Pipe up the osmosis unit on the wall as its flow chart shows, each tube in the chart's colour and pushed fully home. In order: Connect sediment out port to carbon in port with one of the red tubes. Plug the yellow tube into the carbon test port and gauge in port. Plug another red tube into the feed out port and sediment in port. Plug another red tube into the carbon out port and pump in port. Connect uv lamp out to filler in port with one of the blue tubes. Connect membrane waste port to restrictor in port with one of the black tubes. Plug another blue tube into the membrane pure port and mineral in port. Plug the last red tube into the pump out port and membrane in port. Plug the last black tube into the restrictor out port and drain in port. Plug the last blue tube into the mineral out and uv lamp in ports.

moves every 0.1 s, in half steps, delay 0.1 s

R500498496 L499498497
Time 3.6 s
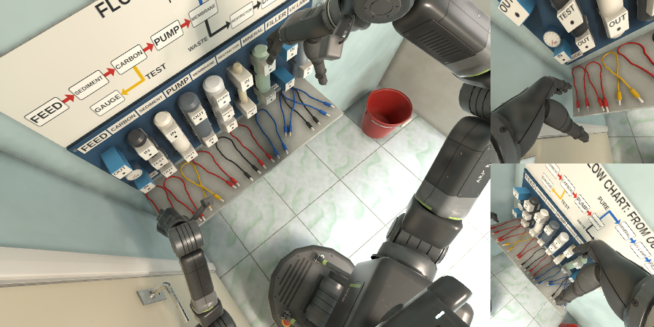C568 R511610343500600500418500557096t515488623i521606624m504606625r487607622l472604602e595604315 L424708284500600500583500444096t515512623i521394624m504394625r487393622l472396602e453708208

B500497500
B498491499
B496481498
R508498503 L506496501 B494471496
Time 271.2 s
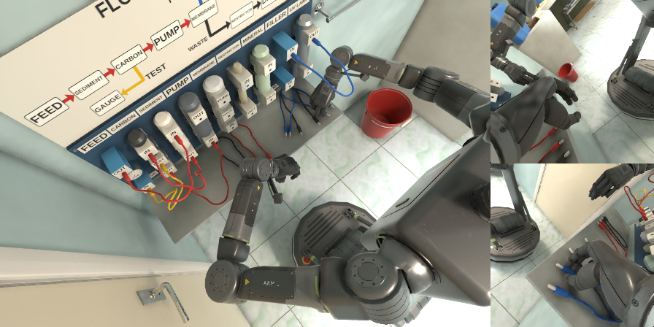C568 R551740397501600500443500418011t515533625i524558626m506558626r490540566l479539559e626686380 L509729324500600501411500455021t515471624i524435625m506435625r490460566l479461559e468676241

Rt501509497i499499499m500497498r500501498l500500498
Rt501514496i499497499m500495498r500500497
Ri499496499r500500497l501500497
Rt501511497i499494498m499494498r500500497
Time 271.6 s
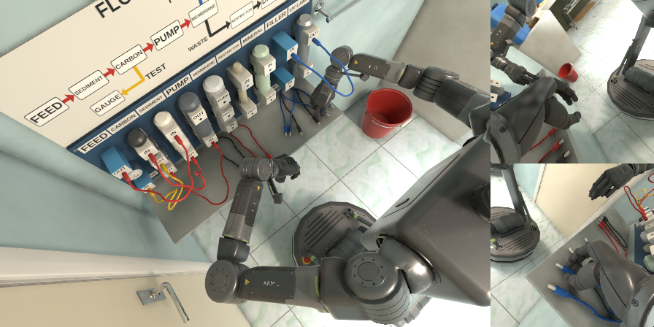C568 R551740397501600500443500418009t515535624i524559626m507559625r490540564l479539558e626686380 L509729324500600501411500455021t515471624i524435625m506435625r490460566l479461559e468676241

R501492498m499493497r500500497l501501497
R501484498r500500497
R498474496
R494468491502504501500r500501497l500500498
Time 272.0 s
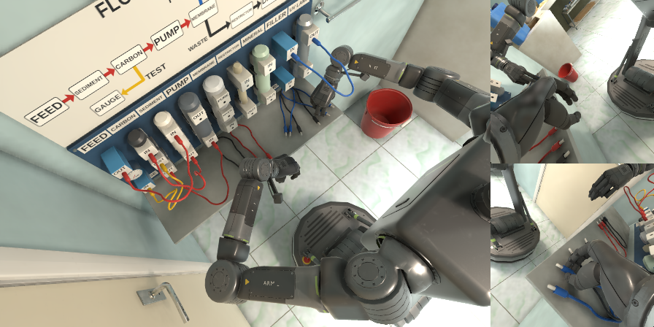C568 R551738397501600500443500418009t515535624i524558625m506558625r490540560l479540554e626685380 L509729324500600501411500455021t515471624i524435625m506435625r490460566l479461559e468676241

R479468480502514501500
R464474468500526500500
R449486457500534500500r499501498l500501499e495520485
R442494450500538500500
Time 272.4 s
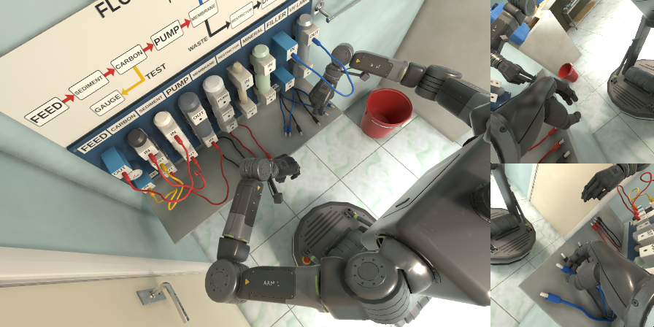C568 R546733393501600500434501425009t515534624i524558625m506558625r491541558l479540553e627686380 L509729324500600501411500455021t515471624i524435625m506435625r490460566l479461559e468676241

R444500451499538502500
R449504457499532502500r500501499l500501499
R469514471499522502500
R483522482499512502500
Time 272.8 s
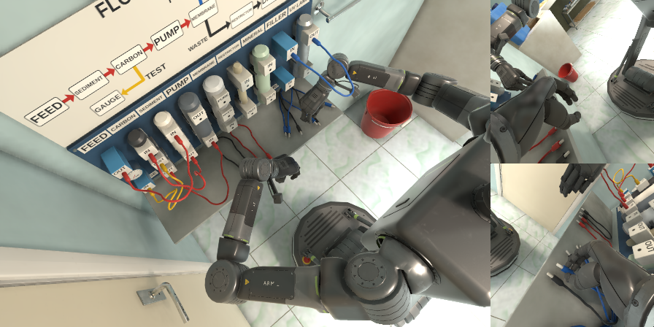C568 R535734385501600500419500441009t515534624i524558625m506558625r490542556l478541551e625690377 L509729324500600501411500455021t515471624i524435625m506435625r490460566l479461559e468676241

R495524492
R499522497502502501500t500509497i499496498m500496498r500501500
R503512499t500503499i500499499m500499499
R503504499t500499500i500501500m500501500r500499500
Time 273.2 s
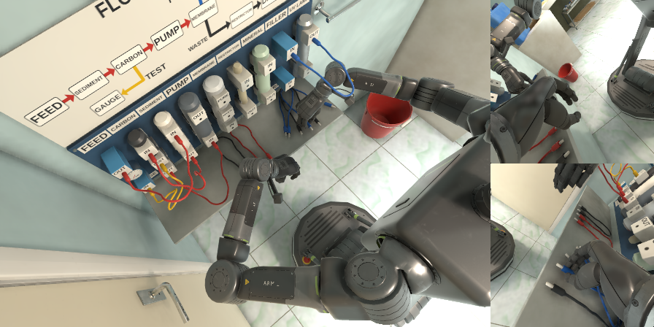C568 R534739384500600500417500445009t515534624i524558625m506558625r490542556l478542551e625692375 L509729324500600501411500455021t515471624i524435625m506435625r490460566l479461559e468676241

Rt500499500i500501500m500501500r500499500
Rt500498500i500502500m500502500
Rt500497500i500503500m500504500r500500501l500500501
Rt500496500i500505500m500505500r500500503l500498504
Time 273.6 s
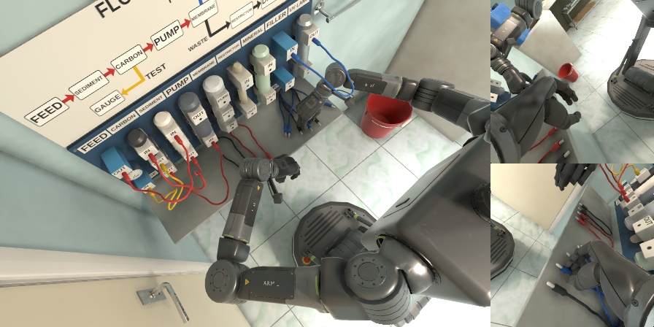C568 R534739384500600500417500445012t515533624i524560625m506559625r490542556l478542551e625692375 L509729324500600501411500455021t515471624i524435625m506435625r490460566l479461559e468676241

Rm500504500r500499504l500499503
Rr500499507l501498505
Rl500500503
Rr500500504l500500503
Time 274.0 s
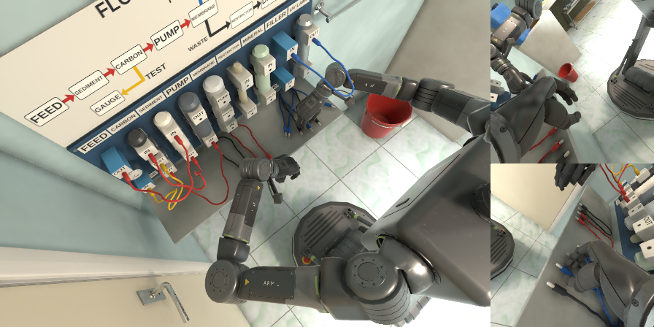C568 R534739384500600500417500445020t515529624i524564625m506565625r490540562l478540556e625692375 L509729324500600501411500455021t515471624i524435625m506435625r490460566l479461559e468676241

Rr500500502l500500502
R501494498r500500502
R501484498
R502472501l501500501
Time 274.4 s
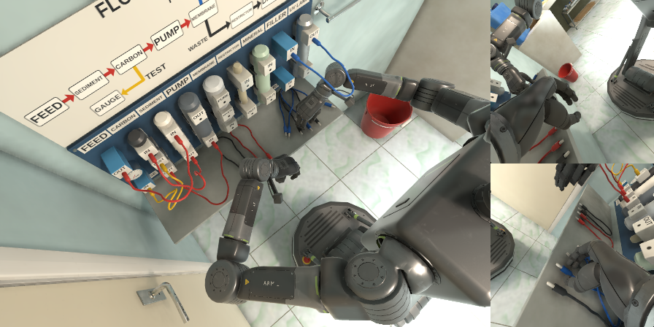C568 R534738384500600500417500444021t515529624i524565625m506565625r490540566l478539559e625692375 L509729324500600501411500455021t515471624i524435625m506435625r490460566l479461559e468676241

R508468510
R514470518
R523482531
R528490539
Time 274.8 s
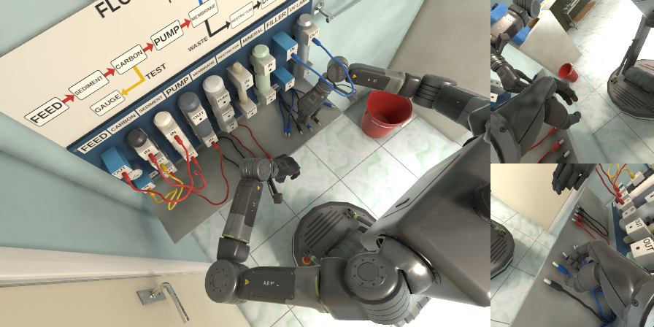C568 R536733387500600500417500444021t515529624i524565625m506565625r490540566l479540559e627689377 L509729324500600501411500455021t515471624i524435625m506435625r490460566l479461559e468676241

R528498539
R521498530
R511498516
hold
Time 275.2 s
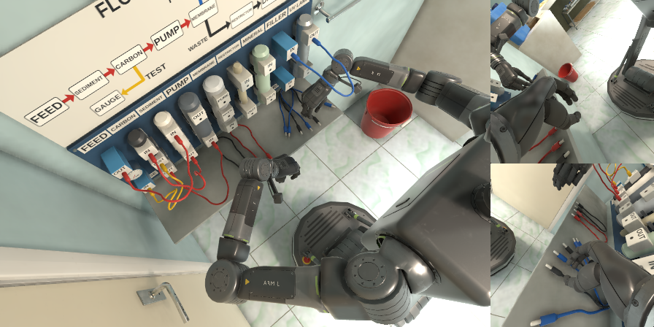C568 R540733393500600500417500445021t515529624i524565625m506565625r490540566l479540559e629688378 L509729324500600501411500455021t515471624i524435625m506435625r490460566l479461559e468676241

hold
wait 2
R507498493
R513498487500498500500
R520502479
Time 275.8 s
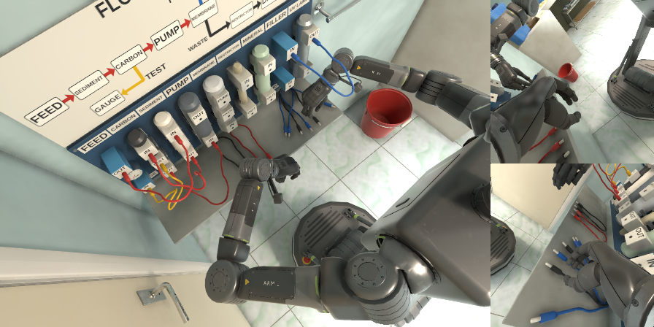C568 R541733393500600500417500444021t515529624i524565625m506565625r490540566l479540559e630688378 L509729324500600501411500455021t515471624i524435625m506435625r490460566l479461559e468676241

R523506474500498500500
R520516475
R516524482500498500500
R509528489
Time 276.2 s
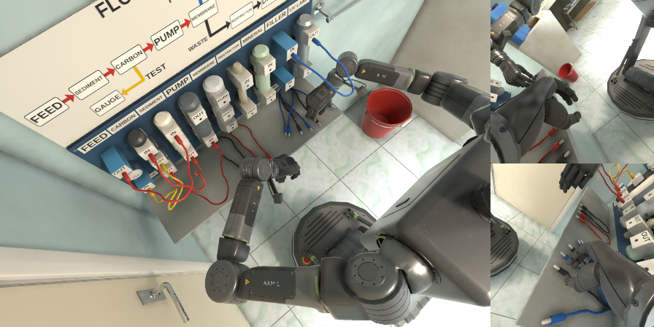C568 R544734389500600500417500444021t515529624i524565625m506565625r490540566l479540559e634689377 L509729324500600501411500455021t515471624i524435625m506435625r490460566l479461559e468676241

R507524497
R510514504
R521506511
R538498522
